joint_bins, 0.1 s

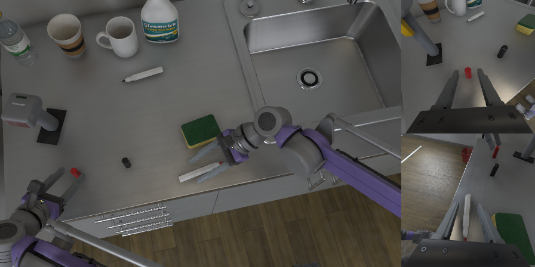R joints -27 27 109 45 72 95, 431 252 37, -13 74 -66, 98 17 0, 45. L joints 54 34 107 57 82 90, 477 567 49, 67 -38 -64, -49 -87 0, 45. Torso joints 268. Camera 191 316 945, 34 -9 -93, -21 -98 2

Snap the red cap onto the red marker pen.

127 130 131 128 127 129 143 126 129 130 128 127 129 143 128
